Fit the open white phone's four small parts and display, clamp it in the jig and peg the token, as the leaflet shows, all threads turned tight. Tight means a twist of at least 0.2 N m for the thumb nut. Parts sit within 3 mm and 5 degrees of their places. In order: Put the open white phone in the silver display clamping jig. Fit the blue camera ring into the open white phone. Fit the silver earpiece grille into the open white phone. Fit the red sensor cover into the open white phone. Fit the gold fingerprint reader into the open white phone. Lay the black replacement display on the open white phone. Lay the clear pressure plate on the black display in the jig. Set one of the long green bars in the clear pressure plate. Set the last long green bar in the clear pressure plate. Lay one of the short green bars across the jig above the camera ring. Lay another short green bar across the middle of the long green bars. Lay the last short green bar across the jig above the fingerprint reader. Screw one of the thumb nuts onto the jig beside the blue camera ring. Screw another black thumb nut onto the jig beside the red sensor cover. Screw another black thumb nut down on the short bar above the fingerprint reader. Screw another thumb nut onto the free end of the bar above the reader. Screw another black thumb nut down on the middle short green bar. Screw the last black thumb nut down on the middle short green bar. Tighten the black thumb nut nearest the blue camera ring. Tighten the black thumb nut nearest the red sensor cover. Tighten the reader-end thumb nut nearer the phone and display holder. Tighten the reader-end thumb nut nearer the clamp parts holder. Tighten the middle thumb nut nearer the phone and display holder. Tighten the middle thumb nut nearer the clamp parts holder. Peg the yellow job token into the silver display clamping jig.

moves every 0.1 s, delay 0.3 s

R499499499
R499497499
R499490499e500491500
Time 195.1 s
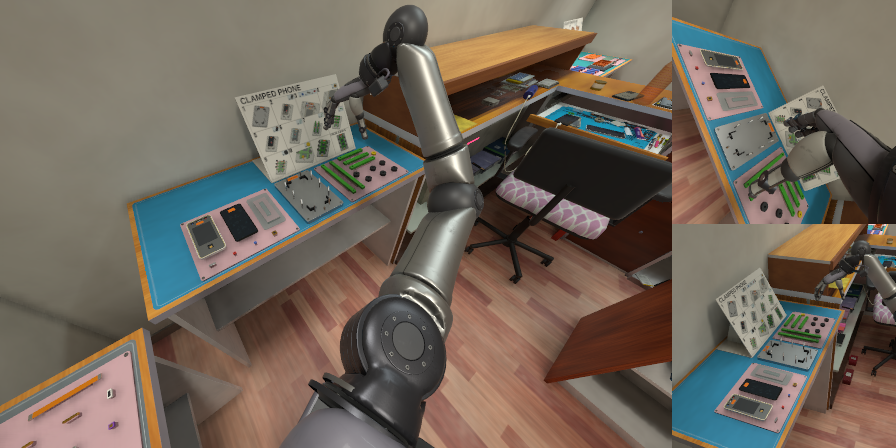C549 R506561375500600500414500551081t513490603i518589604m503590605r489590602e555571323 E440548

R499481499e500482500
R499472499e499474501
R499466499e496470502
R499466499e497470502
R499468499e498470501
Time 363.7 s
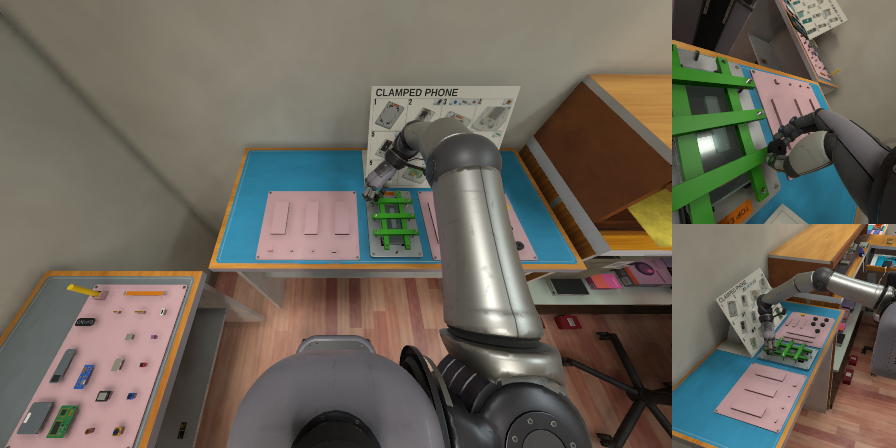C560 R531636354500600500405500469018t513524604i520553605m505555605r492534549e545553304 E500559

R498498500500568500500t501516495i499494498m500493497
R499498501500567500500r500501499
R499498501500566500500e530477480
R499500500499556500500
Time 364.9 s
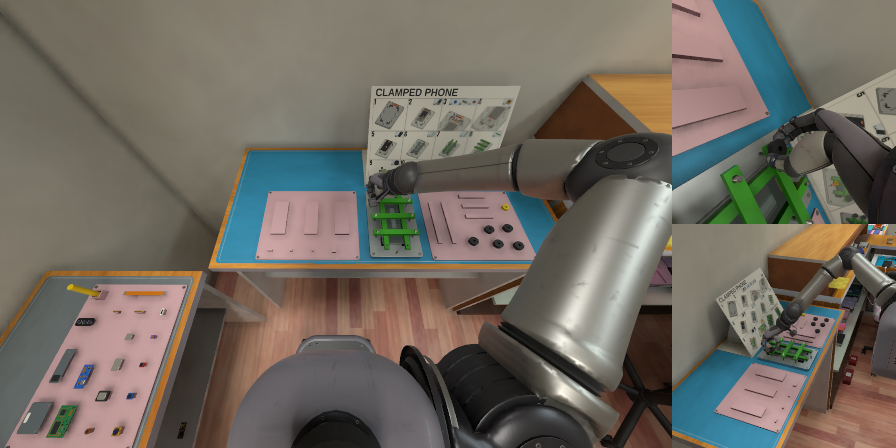C560 R530636354500600499475501597017t512525604i520554605m506556605r491537547e578546289 E500559

R500498500501542499500t500507498i499497499m499496499
R500498499501501499500t499500500i500501500m500501500
R501498499501463500500t499499500i500502500m501502500
R501498498500442500500t500498500i500503500m501504500
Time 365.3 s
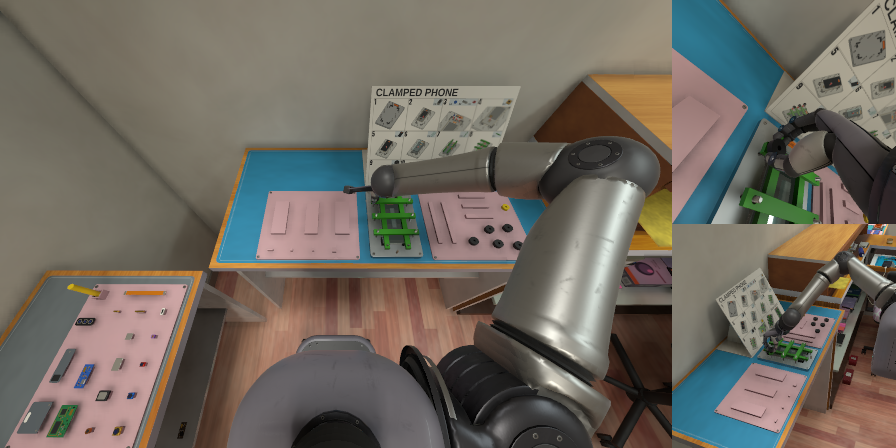C560 R531636354500600499537501593018t513524604i520554605m505556605r491537547e572549294 E500559

R501498498501443500500t499498500i500504500m500505500
R500499499501456500500m500502500
R498499499501469500500i500502500
R498499499500478500500t500498500
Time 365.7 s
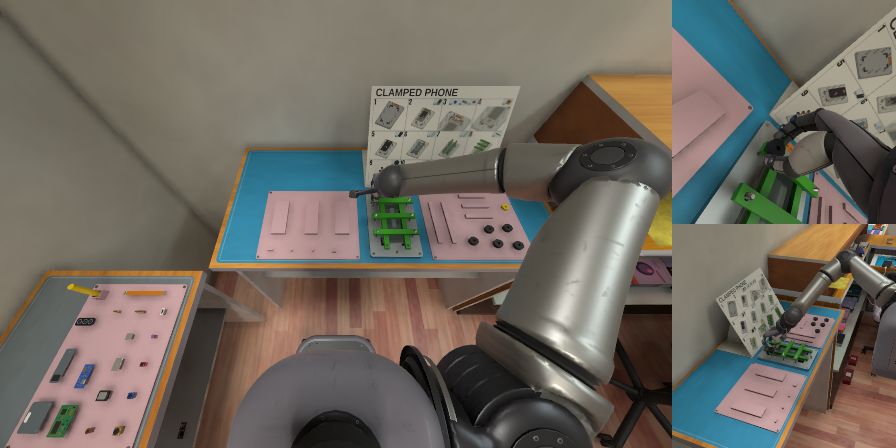C559 R531635354500600499491501600025t513522604i520558605m506560605r491537547e578547290 E500559

R498499499500481500500t500498500r500499504e491489501
R499499499500481500500t500498500i500501500e487487502
R500499500500482500500m499501500r500499504e491491502
R499499501501481500500t500499500r501499504
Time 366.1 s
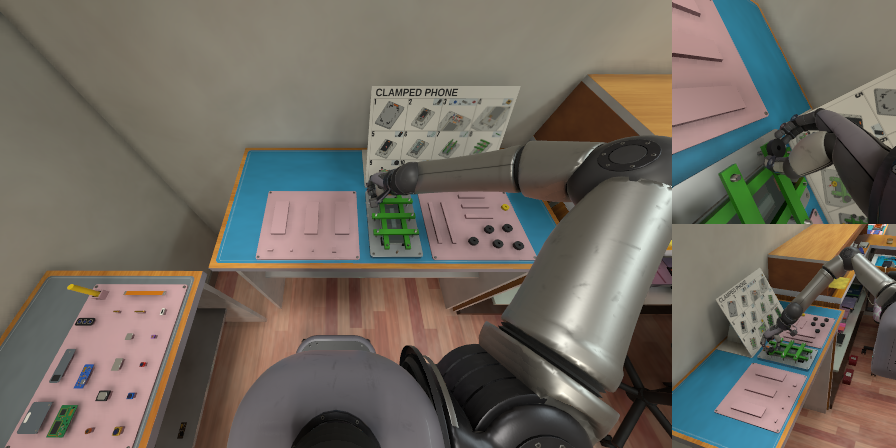C560 R531635354500600500458500591028t513519605i520560605m506560605r491536549e577544289 E500559

R498499501501476500500r501499504
R499500500500471500500r500499503
R502499499500466500500r500499502
R502498499500461500500
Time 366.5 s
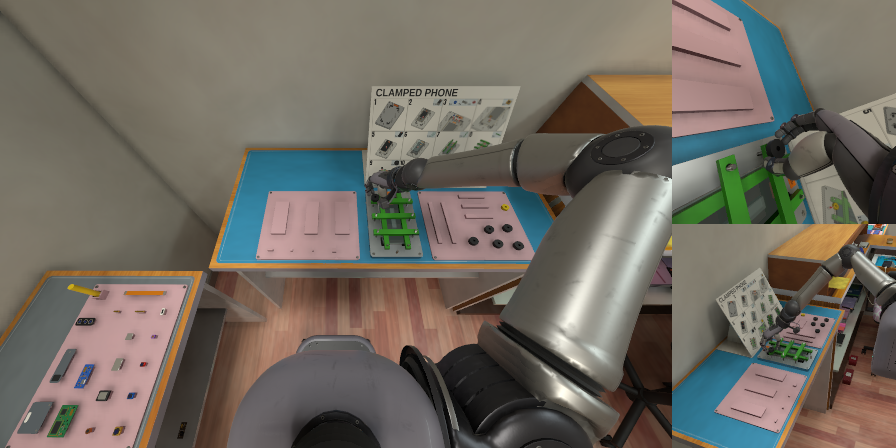C560 R530636354500600500442500581030t513519604i520560605m505561605r492535553e579546289 E500559

R501498499501453500500
R499498499501445500500
R499499499501438501500
R498499499500434501500t500505500i500496500m500496500
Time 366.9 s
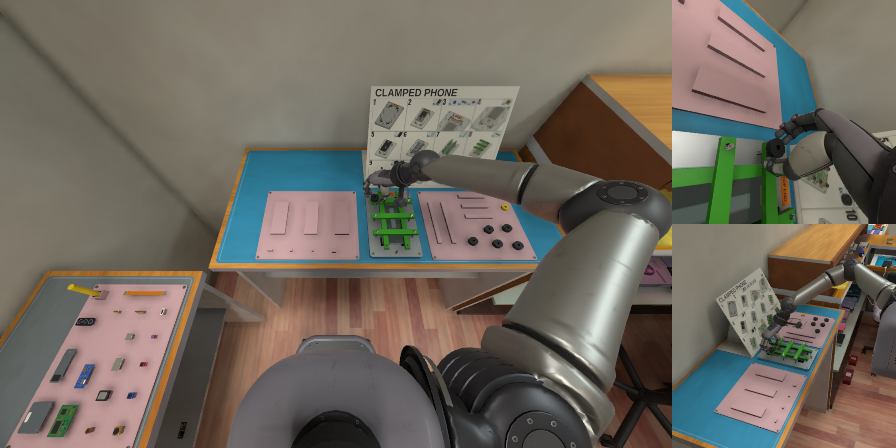C560 R531636354501600499414501552030t513518604i520560605m505561605r492534555e587563287 E500559

R498499499500431501500
R497498498500436501500t500505500i500496500m500496500
R498498498500454501500t500504500i500501500m500496500
Rt500499500m500496500
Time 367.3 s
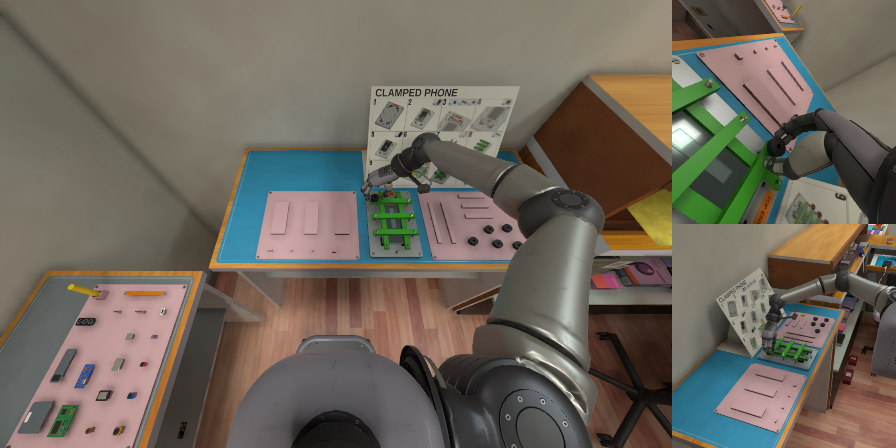C560 R531636354501600500401501484024t513522605i520558605m505558605r492534555e578571295 E500559

Rm500496500
Rt499503499i499499500m500501500
Rt499510498i499496500m500498499r500500499
Rt500512497i499495499r500500497
